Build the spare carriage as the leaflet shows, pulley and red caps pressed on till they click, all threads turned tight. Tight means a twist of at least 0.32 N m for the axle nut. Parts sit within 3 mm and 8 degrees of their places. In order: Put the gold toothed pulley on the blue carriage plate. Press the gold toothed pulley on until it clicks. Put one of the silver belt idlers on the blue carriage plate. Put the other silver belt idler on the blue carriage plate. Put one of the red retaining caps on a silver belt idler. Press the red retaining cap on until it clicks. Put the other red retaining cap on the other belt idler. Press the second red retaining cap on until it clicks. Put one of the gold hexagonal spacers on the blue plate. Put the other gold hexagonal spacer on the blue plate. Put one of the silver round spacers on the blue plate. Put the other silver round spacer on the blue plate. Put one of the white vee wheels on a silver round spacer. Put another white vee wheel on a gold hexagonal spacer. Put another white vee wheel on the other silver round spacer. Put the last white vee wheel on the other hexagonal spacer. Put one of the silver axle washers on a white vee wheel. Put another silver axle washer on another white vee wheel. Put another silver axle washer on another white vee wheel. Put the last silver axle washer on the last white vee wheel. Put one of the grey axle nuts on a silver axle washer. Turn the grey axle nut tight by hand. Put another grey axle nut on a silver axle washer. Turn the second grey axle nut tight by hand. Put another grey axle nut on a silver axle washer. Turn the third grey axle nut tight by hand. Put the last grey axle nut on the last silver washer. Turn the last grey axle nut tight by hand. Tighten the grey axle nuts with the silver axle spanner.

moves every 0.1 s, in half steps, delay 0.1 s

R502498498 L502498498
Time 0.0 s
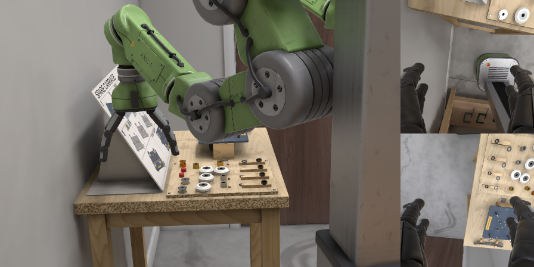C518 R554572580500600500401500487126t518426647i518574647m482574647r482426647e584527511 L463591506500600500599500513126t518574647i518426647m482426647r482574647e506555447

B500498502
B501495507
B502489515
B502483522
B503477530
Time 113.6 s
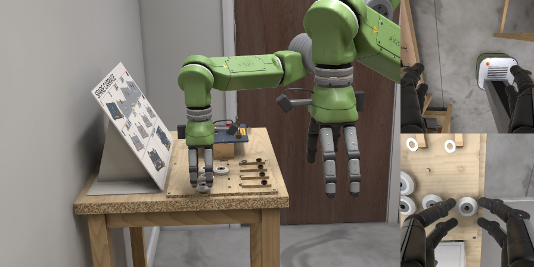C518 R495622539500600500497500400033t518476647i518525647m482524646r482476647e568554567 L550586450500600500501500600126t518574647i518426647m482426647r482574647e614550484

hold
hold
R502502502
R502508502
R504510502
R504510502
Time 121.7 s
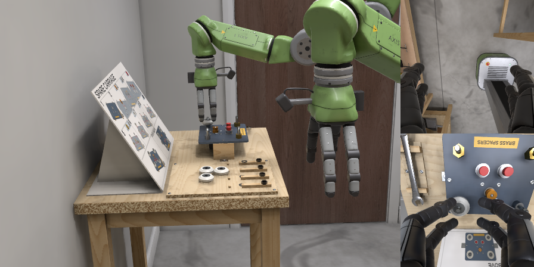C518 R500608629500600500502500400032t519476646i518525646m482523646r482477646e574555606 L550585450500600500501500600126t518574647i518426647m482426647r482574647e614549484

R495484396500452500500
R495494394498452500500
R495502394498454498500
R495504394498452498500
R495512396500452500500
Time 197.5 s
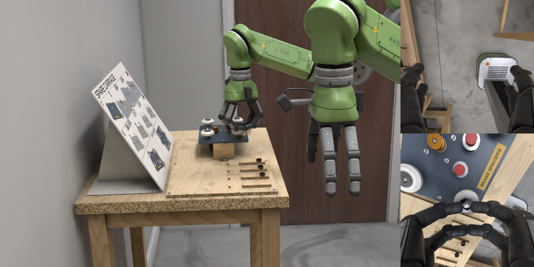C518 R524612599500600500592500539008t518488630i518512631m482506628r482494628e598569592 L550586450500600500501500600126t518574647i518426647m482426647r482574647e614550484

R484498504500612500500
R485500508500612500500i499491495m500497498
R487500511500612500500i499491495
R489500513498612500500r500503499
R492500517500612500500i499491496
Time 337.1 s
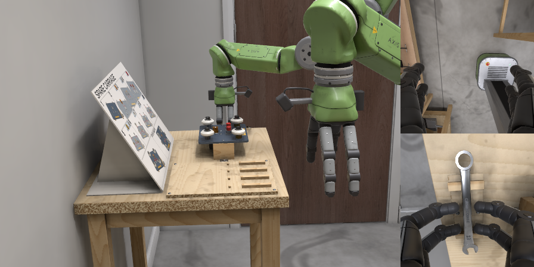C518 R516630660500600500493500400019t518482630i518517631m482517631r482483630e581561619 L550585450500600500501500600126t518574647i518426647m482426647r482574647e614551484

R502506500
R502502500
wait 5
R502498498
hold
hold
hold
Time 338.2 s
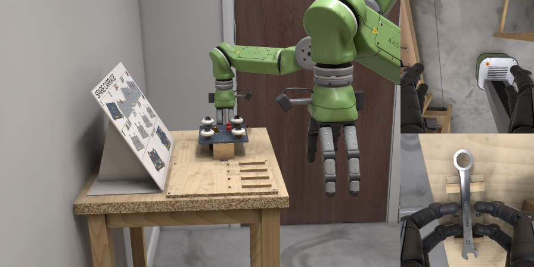C518 R516632660500600500493500400019t518482630i518517631m482517631r482483630e581561619 L550586450500600500501500600126t518574647i518426647m482426647r482574647e614551484

Rt500505500i500494499m500495500r500505500
R504500498
Ri500495500m500495500
Rt500500501i500495500m500499500r500500501
Rt500500499i500498498m500497498r500503498
Rt500502498i500495497m500494497r500506497
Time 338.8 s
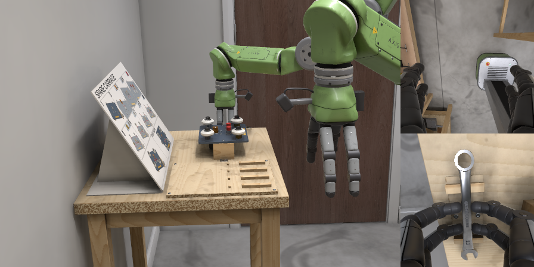C518 R516632660500600500493500400011t518486631i518512631m482513631r482486631e581562619 L550586450500600500501500600126t518574647i518426647m482426647r482574647e614551484

Rt500505496i500493495m500492495r500509495
Rt500504498i500494497r500508496
Rm500493496
Rm500493497
hold
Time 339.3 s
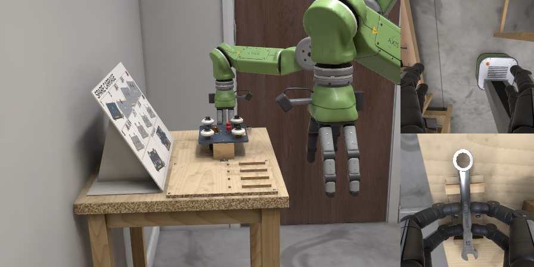C518 R516632660500600500493500400009t518486630i518511630m482512630r482487630e581562619 L550586450500600500501500600126t518574647i518426647m482426647r482574647e614551484

hold
R500494500
R500492500
R502488500500492500500
R504486500500482500500
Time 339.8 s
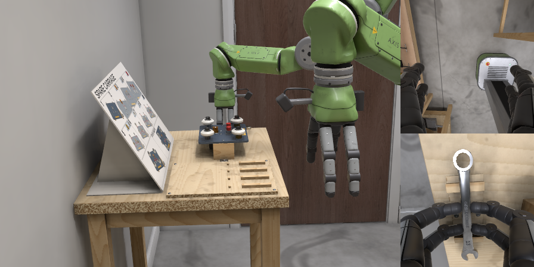C518 R516631660500600500494500400009t518486630i518511630m482512630r482487630e581561619 L550586450500600500501500600126t518574647i518426647m482426647r482574647e614551484

R502480504500462500500
R499474508500440500500
R493468509500426500500
R484462506500420500500
R478460500500416500500
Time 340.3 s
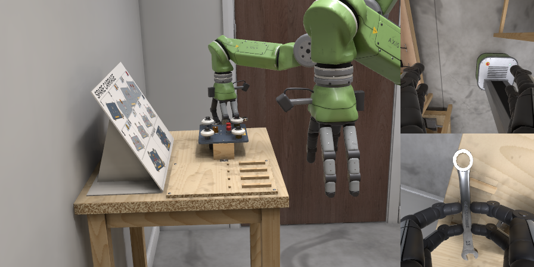C518 R515625662500600500541500409009t518486630i518511630m482512630r482487630e580560620 L550585450500600500501500600126t518574647i518426647m482426647r482574647e614551484

R472460497502416500500
R467462489500416500500
R462462484500418500500
R462466480500424500500
R465470477500434502500
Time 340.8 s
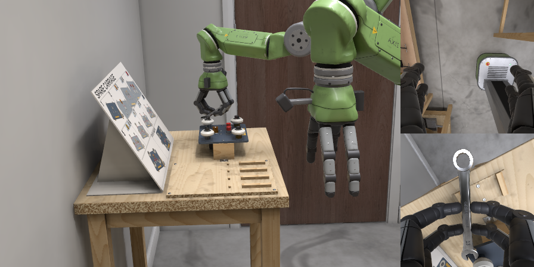C518 R506616660501600500592499462009t518486630i518511630m482512630r482487630e573552621 L550586450500600500501500600126t518574647i518426647m482426647r482574647e614551484

R476478482500456502500
R489486491500478500500
R499492494500492500500
hold
hold
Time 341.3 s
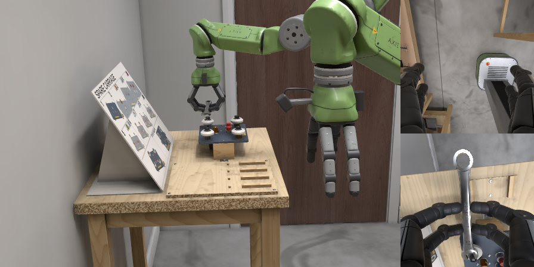C518 R501612657500600500599500489009t518486630i518511630m482512630r482487630e569547621 L550586450500600500501500600126t518574647i518426647m482426647r482574647e614551484

R502498500
hold
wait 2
R502500498500498500500
R504502498
R504502496500498500500
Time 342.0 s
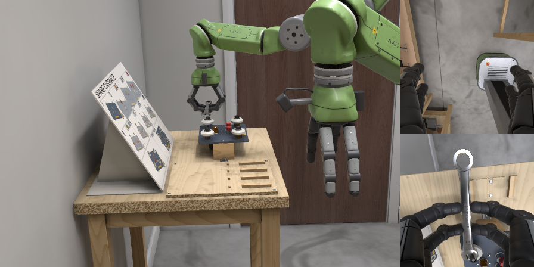C518 R501613657500600500599500490009t518486630i518511630m482512630r482487630e569548621 L550586450500600500501500600126t518574647i518426647m482426647r482574647e614551484

R503502494
R503500492
R503498490
R503498490
R505498491
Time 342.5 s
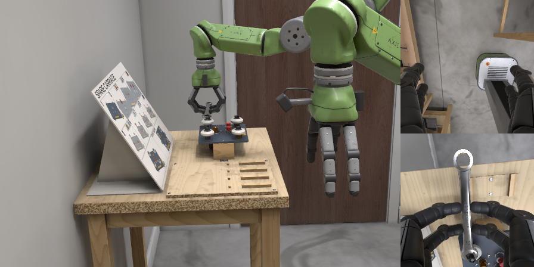C518 R501613655500600500600500490009t518486630i518511630m482512630r482487630e570549620 L550586450500600500501500600126t518574647i518426647m482426647r482574647e614551484

R505498491
R505498487
R505498487
R505496489500502500500
R511496493500510500500
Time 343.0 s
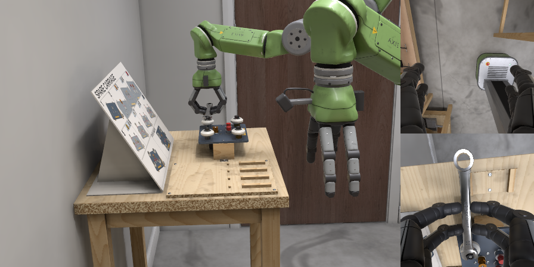C518 R502613652500600500600500490009t518486630i518511630m482512630r482487630e571550618 L550586450500600500501500600126t518574647i518426647m482426647r482574647e614551484

R514498497500516500500
R514498497500518500500
R516498496500518500500
R516498496500518500500
R516498496500518500500
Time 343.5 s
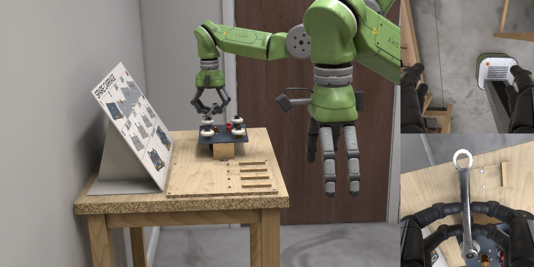C518 R505613652500600500597500476009t518486630i518511630m482512630r482487630e574553617 L550586450500600500501500600126t518574647i518426647m482426647r482574647e614551484

R514498495500518500500
R514498495500516500500
R516498494500516500500
R516498494500518500500
R516498494500518500500
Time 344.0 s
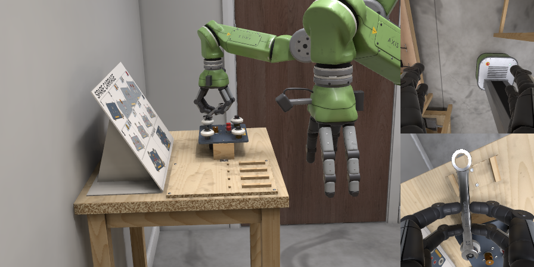C518 R507613651500600500592500461009t518486630i518511629m482512630r482487630e576555616 L550586450500600500501500600126t518574647i518426647m482426647r482574647e614551484

R515498492500518500500
R515498492500518500500
R515500490498518500500t500505497i500497498m500494497
R515500490498518500500
R515498490500518500500
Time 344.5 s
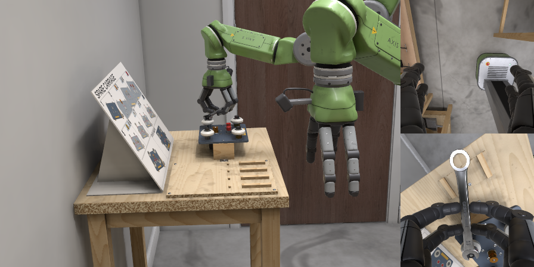C518 R510613650500600500585500447009t518485630i518510629m482512630r482487630e579557615 L550586450500600500501500600126t518574647i518426647m482426647r482574647e614551484

R515498490500518500500
R511498493500512500500
hold
hold
R500498500500488500500
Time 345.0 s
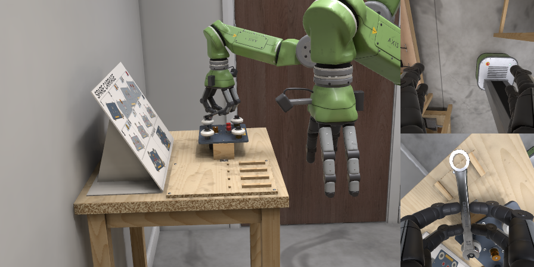C518 R512613649500600500579500439009t518485630i518510629m482512630r482487630e581559614 L550586450500600500501500600126t518574647i518426647m482426647r482574647e614551484

R492498505500476500500
R495498507500482500500
R499496506
R503498510500498500500
R506498516
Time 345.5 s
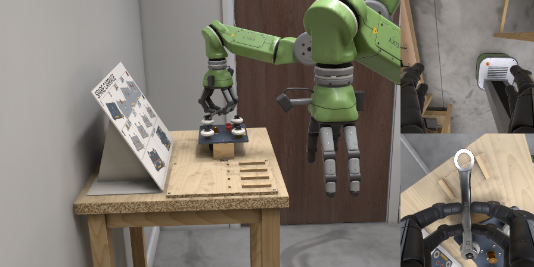C518 R510613650500600500585500448009t518487629i518512630m482512630r482487630e579557615 L550586450500600500501500600126t518574647i518426647m482426647r482574647e614551484

R508498519
R508498519i500495498r500508495
R508496517
R507494511
R509494505500496500500
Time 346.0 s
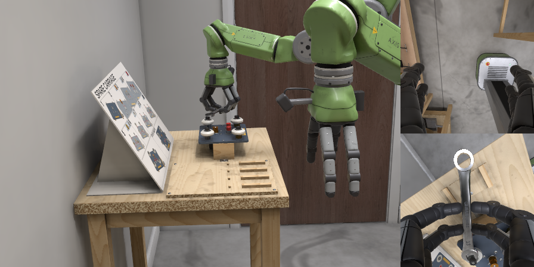C518 R512613655500600500586500448009t518487629i518512630m482512630r482487629e579556617 L550585450500600500501500600126t518574647i518426647m482426647r482574647e614551484

R514496503500488500500
R528496501500472500500
R542496502500458500500
R548496501500452500500
R544496499500454500500
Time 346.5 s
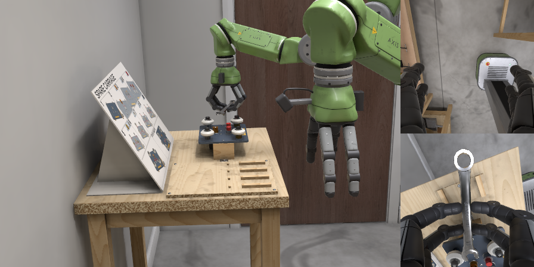C518 R518613656500600500595500469009t518487629i518512630m482513630r482487629e583558617 L550586450500600500501500600126t518574647i518426647m482426647r482574647e614551484

R530496497500466500500
R518498498500482500500
R506498499500492500500
hold
hold
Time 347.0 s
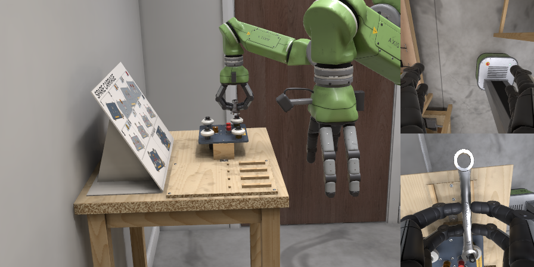C518 R524612656500600500600500491009t518487629i518512630m482513630r482487629e588560615 L550586450500600500501500600126t518574647i518426647m482426647r482574647e614551484

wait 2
R502498498t500503499i500494497r500507497
R504500496500502500500
R503502494
R501504494
R501502494
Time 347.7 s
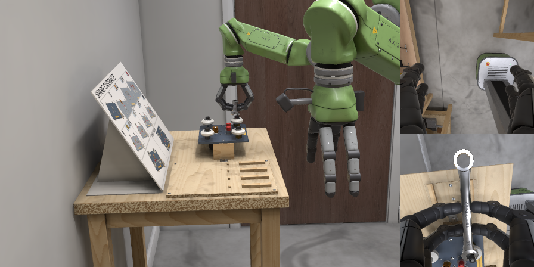C518 R524613656500600500599500490009t518487629i518512630m482512630r482487629e588560615 L550586450500600500501500600126t518574647i518426647m482426647r482574647e614551484

R503500492
R505498491
R503496492
R503498492
R503498490
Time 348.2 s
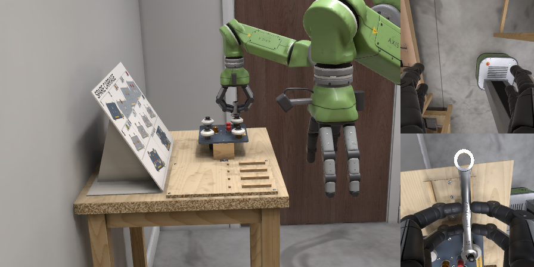C518 R524613654500600500599500490009t518487629i518512630m482512630r482487630e589561614 L550586450500600500501500600126t518574647i518426647m482426647r482574647e614551484

R505498487
R505498487
R507498491500506500500
R512498495500514500500
R516498496500518500500
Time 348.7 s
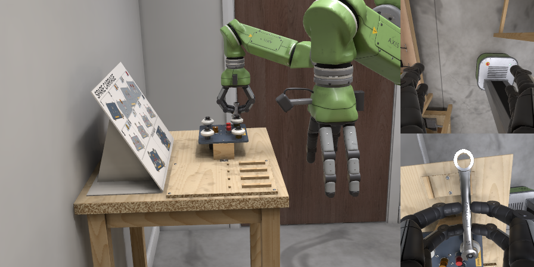C518 R525613651500600500599500488009t518487630i518512630m482512630r482487630e590562612 L550586450500600500501500600126t518574647i518426647m482426647r482574647e614551484

R514498497500518500500
R514498497500518500500
R514498497500518500500
R516498494500518500500
R514498495500516500500
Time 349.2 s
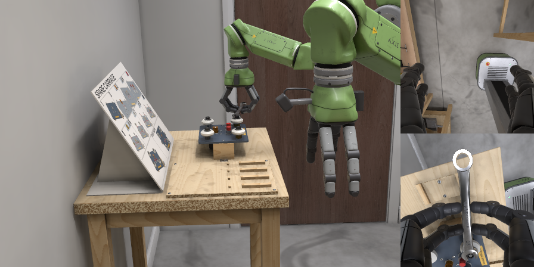C518 R528613651500600500596500472009t518486630i518511630m482512630r482487630e593564611 L550586450500600500501500600126t518574647i518426647m482426647r482574647e614551484

R516498494500518500500
R516498494500518500500
R515500492500518500500
R515500492500518500500
R515498492500518500500
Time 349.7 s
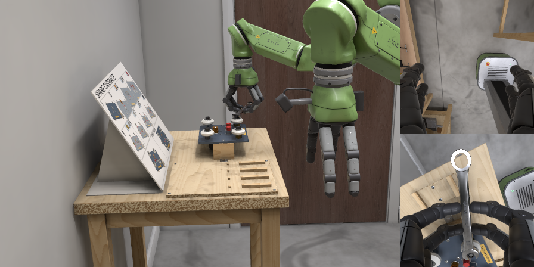C518 R530613650500600500590500457009t518486630i518511630m482512630r482487630e595565610 L550586450500600500501500600126t518574647i518426647m482426647r482574647e614551484

R515498492500518500500
R515498490500518500500
R515500490500518500500
R515500490500518500500
R513500491498516500500
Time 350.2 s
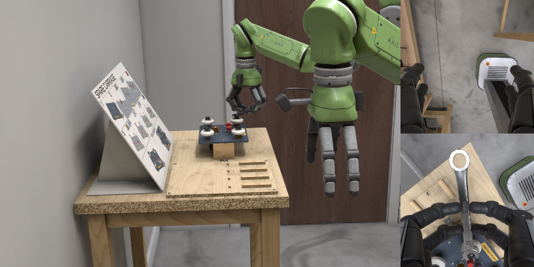C518 R533613649500600501582500443009t518485630i518510629m482512630r482487630e598566608 L550586450500600500501500600126t518574647i518426647m482426647r482574647e614551484

hold
Rt500505497i500497498
hold
hold
R498498500500488500500
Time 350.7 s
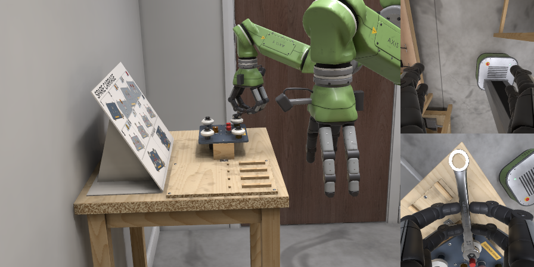C518 R534613648500600500578500437009t518485630i518510629m482512630r482487630e598567608 L550586451500600500501500600126t518574647i518426647m482426647r482574647e614551484

R494498505500478500500
R495498507500482500500
R499498506
R503500510
R506498516
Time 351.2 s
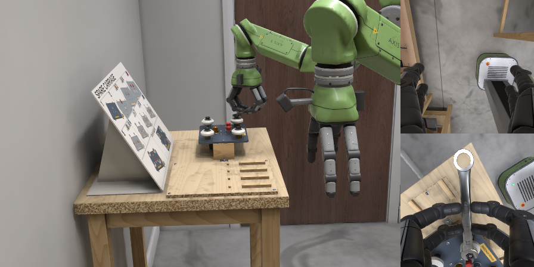C518 R533613649500600500584499446009t518487629i518512630m482512630r482487630e597566609 L550586450500600500501500600126t518574647i518426647m482426647r482574647e614551484

R508498519
R508496521502500502500
R508496517
R505494512
R504492504500502500500
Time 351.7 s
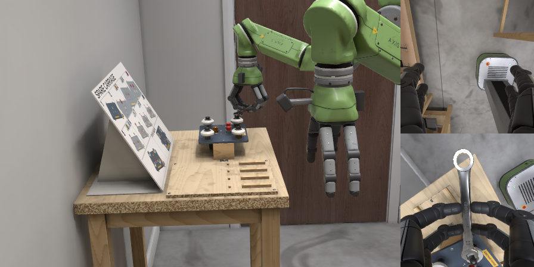C518 R534613654500600500584500446009t518487629i518512630m482512630r482487630e597566611 L550585450500600500501500600126t518574647i518426647m482426647r482574647e614551484

R504490496500506500500
R507488475500524500500
R509484453500544500500
R509482427500568500500
R504484405500584500500
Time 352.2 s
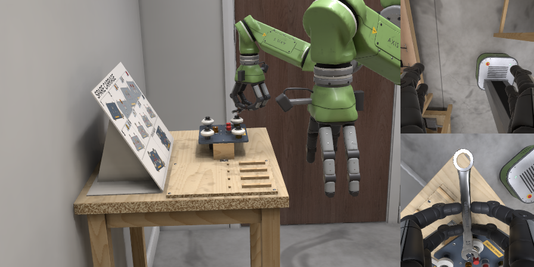C518 R536610648500600501570501428009t518487629i518512630m482512630r482487630e599566609 L550586450500600500501500600126t518574647i518426647m482426647r482574647e614551484

R499488392500592500500
R490492384498594500500e514506460
R478496384498594500500
R468498383498594500500
R456500384498594500500
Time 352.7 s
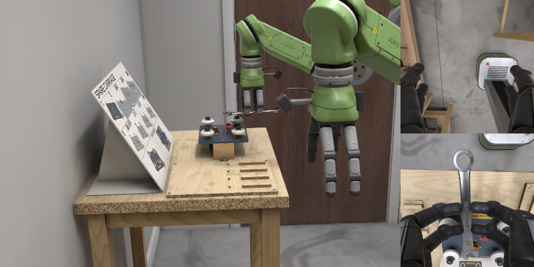C518 R534608622499600501502501400009t518487629i518512630m482512630r482487630e604570598 L550586450500600500501500600126t518574647i518426647m482426647r482574647e614551484

R448502385496594500500
R438506390496594500500
R431508395498594500500
R428510411498586502500
R436512428498572502500
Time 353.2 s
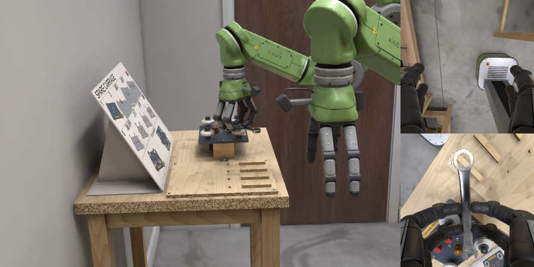C518 R518610590501600501420501440009t518487629i518512630m482512630r482487630e592572590 L550586450500600500501500600126t518574647i518426647m482426647r482574647e614551484

R457510454498548502500
R477504476498526502500
R493500493498510502500
hold
R502498502i499495498m499493496
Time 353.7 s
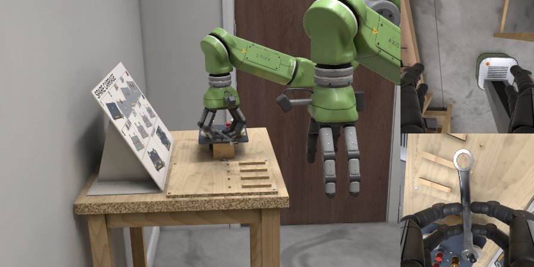C518 R510612581501600500405501467009t518487629i518512630m482512630r482487630e584570586 L550586450500600500501500600126t518574647i518426647m482426647r482574647e614551484

R502500502500500502500
hold
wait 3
R502498502
R502498504
hold
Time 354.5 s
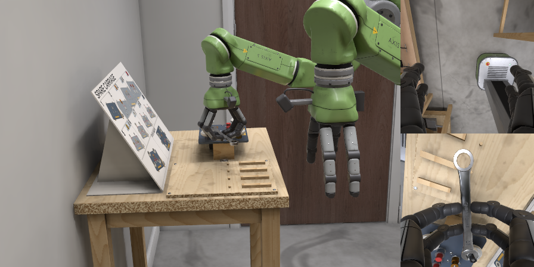C518 R510612581500600500405500467009t518487629i518512630m482512630r482487630e584570587 L550586450500600500501500600126t518574647i518426647m482426647r482574647e614551484

hold
hold
R502500502
R502502502
R500502504
R498502504
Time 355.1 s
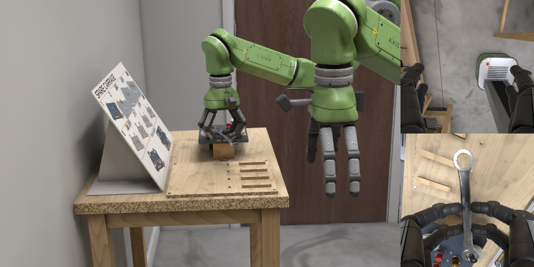C518 R510613582500600500405500467009t518487629i518512630m482512630r482487630e585570587 L550586450500600500501500600126t518574647i518426647m482426647r482574647e614551484

R499502506
R499500506
R497498506
R497498506
R497498508
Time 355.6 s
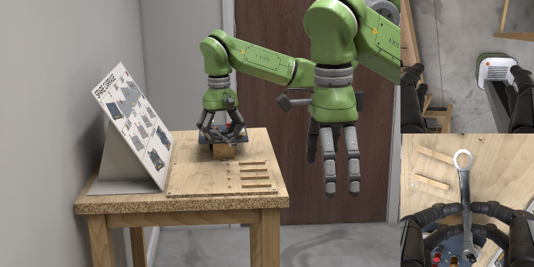C518 R509613583500600500405500467009t518487629i518512630m482512630r482487630e584570587 L550586450500600500501500600126t518574647i518426647m482426647r482574647e614551484

R497498510
R497498510
R495498511500502500500t501503499i499494497m499493496r499508496
R492498505500508500500
R492498499500514500500
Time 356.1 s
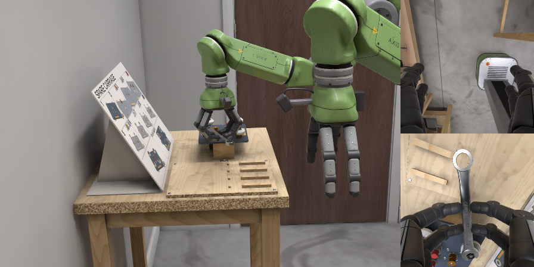C518 R507613585500600500405500468009t518486629i518511630m482512630r482487630e582569588 L550586450500600500501500600126t518574647i518426647m482426647r482574647e614551484

R494498497500516500500
R492498497500518500500
R490498497500518502500
R490496499500518502500
R490496499498518500500
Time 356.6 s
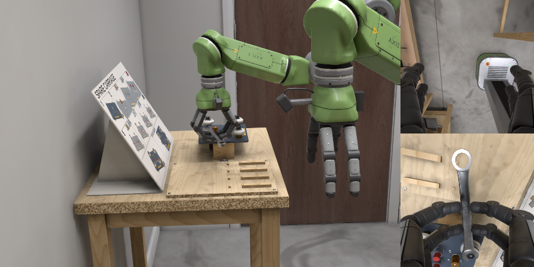C518 R504613585500600500401500483009t519486630i518511630m482512630r482487630e580568588 L550586450500600500501500600126t518574647i518426647m482426647r482574647e614551484

R490498499500518500500
R490498499500518500500
R490498499500518500500
R488498499500518502500i499496498m499493497r499507496
R488498501500518502500
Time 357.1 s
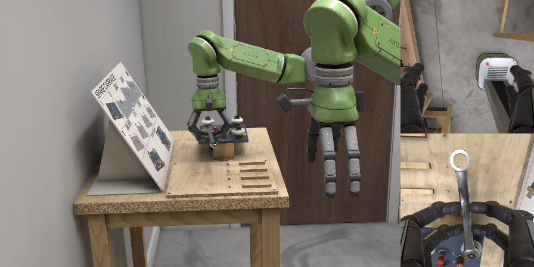C518 R501613584500600500400500500009t519485630i518510629m482512630r482487630e577566588 L550586450500600500501500600126t518574647i518426647m482426647r482574647e614551484

R488496501500518500500
R488496501500518500500
R488498501500518500500
R488498503500518500500
R486496503500518502500
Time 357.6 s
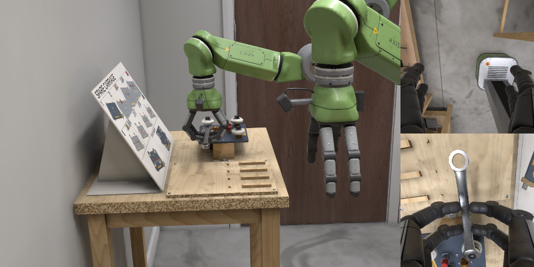C518 R499613584500600500401500516009t519485630i518510629m482512630r482487630e575564587 L550586450500600500501500600126t518574647i518426647m482426647r482574647e614551484

R488496503500516502500
hold
hold
hold
R506498501500488500500e500516500
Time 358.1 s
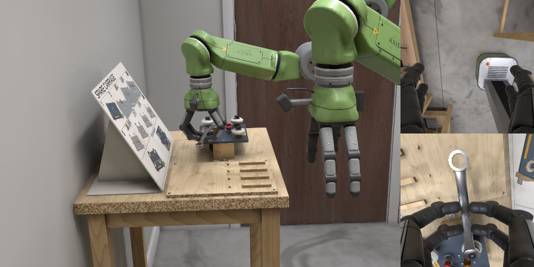C518 R497613585500600500403500524009t519485630i518510629m482512630r482487630e573563588 L550586450500600500501500600126t518574647i518426647m482426647r482574647e614551484

R514498499500478500500
R514498497500482500500t499505497
R508496495
R505498491
R507498485
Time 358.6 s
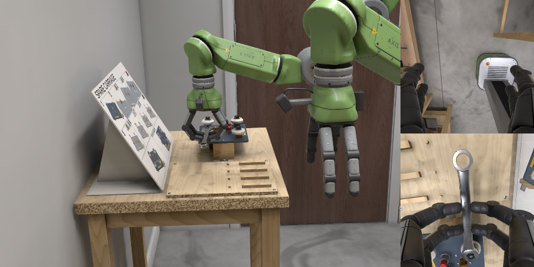C518 R498613584500600500401500513009t518486629i518511630m482512630r482487630e575566587 L550586450500600500501500600126t518574647i518426647m482426647r482574647e614551484

R506498479
R506498479
R504496483
R505494487
R511494493500498498500
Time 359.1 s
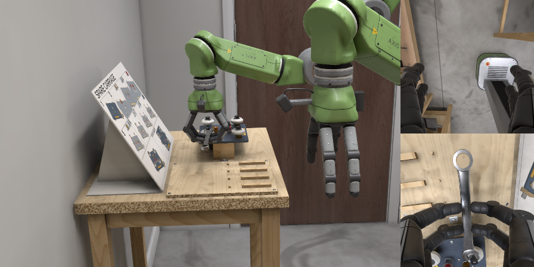C518 R499613579500600500401500513009t518487629i518511630m482513630r482487629e575566585 L550586450500600500501500600126t518574647i518426647m482426647r482574647e614551484

R524494498500494498500
R544492501500488500500
R564490501500484500500
R583490502500480500500
R589494503500476500500
